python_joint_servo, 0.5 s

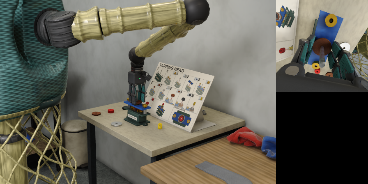R joints 105 45 49 128 -101 -60 1, 543 -163 123, 0 0 -100, -99 15 0, 46. Torso joints 828. Base. Camera -811 -1478 708, 69 67 -28, 70 -72 1
arm.servo_j([1.824, 0.778, 0.863, 2.234, -1.767, -1.046, 0.022])
arm.gripper.move(0.046)
torso.move(0.828)
base.move(0.000, 0.000, 0.000)

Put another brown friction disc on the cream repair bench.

arm.servo_j([1.915, 0.815, 0.915, 2.276, -1.654, -1.115, 0.204])
arm.gripper.move(0.036)
torso.move(0.829)
